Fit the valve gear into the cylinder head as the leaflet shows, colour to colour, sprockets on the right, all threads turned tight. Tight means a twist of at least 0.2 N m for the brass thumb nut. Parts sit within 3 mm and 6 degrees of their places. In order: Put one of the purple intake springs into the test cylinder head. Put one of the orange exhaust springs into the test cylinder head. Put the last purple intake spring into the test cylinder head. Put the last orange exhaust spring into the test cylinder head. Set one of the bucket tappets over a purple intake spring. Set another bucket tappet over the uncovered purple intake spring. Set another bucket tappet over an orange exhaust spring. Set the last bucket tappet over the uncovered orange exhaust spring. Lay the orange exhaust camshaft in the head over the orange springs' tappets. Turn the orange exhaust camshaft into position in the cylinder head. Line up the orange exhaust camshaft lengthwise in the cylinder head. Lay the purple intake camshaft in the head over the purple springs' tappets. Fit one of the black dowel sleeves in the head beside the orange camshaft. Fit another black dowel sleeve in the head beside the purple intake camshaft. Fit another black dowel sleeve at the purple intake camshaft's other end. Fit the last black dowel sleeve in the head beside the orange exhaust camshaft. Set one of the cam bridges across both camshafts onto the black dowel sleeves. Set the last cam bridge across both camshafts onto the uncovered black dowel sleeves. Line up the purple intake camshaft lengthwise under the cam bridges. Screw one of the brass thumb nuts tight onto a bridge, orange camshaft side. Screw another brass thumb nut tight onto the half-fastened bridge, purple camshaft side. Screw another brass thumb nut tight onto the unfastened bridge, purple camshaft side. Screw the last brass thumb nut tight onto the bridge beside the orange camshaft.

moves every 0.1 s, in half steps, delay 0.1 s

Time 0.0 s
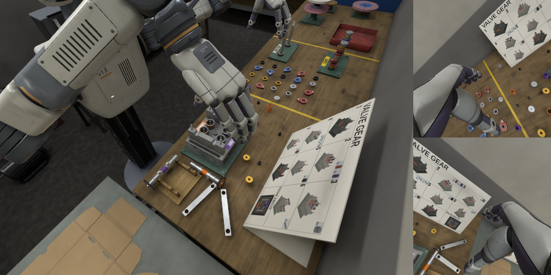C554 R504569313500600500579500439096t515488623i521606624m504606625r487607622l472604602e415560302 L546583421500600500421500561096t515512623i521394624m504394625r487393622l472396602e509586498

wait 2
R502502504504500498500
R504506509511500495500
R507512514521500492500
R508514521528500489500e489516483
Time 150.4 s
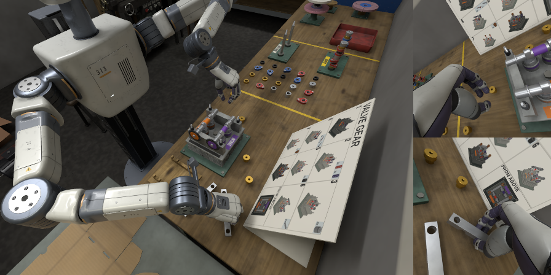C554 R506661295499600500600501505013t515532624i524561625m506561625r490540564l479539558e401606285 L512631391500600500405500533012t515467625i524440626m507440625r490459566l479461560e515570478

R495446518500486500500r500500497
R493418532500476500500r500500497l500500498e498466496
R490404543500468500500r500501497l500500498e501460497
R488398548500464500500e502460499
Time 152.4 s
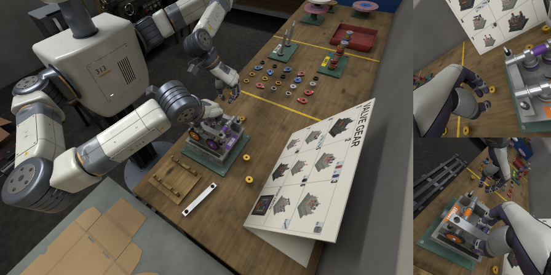C554 R492622349500600499557501582013t515532624i524561625m506561625r490543556l478542551e411592290 L512631391500600500405500533012t515467625i524440626m507440625r490459566l479461560e515570478

R501502497506500499500
R499510498504500500500
R498518501
R500524500
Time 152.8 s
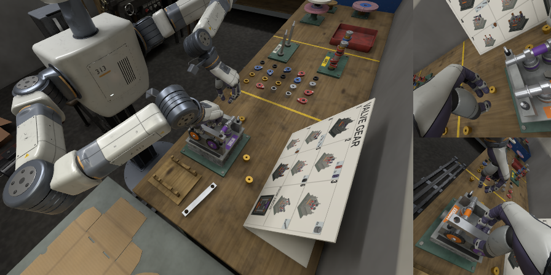C554 R492623348500600502556498583013t515532624i524561625m506561625r490543556l478542551e411593289 L512631391500600500405500533012t515467625i524440626m507440625r490459566l479461560e515570478

R501524502
R500522500
R499518498
R498516496
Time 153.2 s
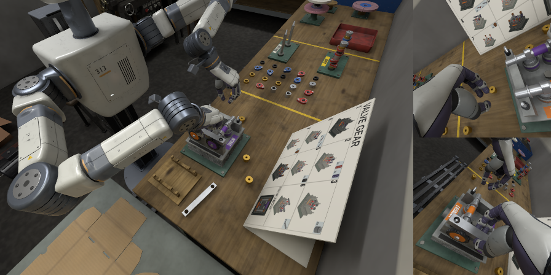C554 R492628349500600502556499583013t515532624i524561625m506561625r490543556l478542551e411596289 L512631391500600500405500533012t515467625i524440626m507440625r490459566l479461560e515570478

R499516498
hold
R500504500
hold
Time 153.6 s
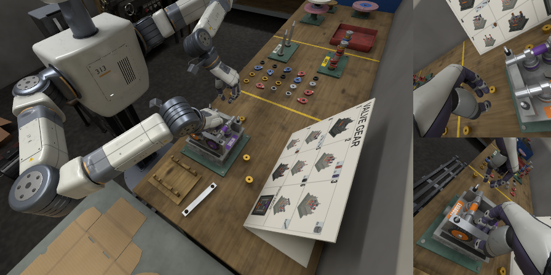C554 R492630348500600502556499583013t515533624i524561625m506561625r490543556l478542551e410598289 L512631391500600500405500533012t515467625i524440626m507440625r490459566l479461560e515570478

hold
Rt500507498i499496499m500497499 L512500516500492500500e494512521
R500498500t501500500i500500501m500499500 L526500536500484500500
R500480500500506500500t500498500i500502500m500502500 L538500555500478500500
